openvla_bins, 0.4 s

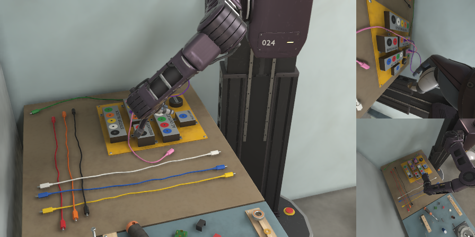R -30 -27 1268, 65 26 71, -55 -48 68, 9, tips 12 24 105, 13 54 105, 5 36 62, -8 34 55, -18 33 50. Base. Camera 829, -1 -84 -55

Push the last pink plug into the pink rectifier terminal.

127 139 134 128 146 139 28 128 128 128 128 128 128 128 128 128 128 128 128 128 128 128 128 128 128
